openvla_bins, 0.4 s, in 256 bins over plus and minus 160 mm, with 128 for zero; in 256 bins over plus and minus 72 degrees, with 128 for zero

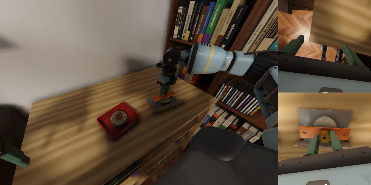R 147 -2 586, 0 77 64, 76 -41 50, 31. L -329 189 218, 0 77 64, 82 -37 44, 110. Base. Head -35 40. Camera 443, 0 -77 -64

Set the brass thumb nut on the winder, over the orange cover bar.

128 131 131 128 128 128 0 128 128 128 128 128 128 255 128 128 128 128 128
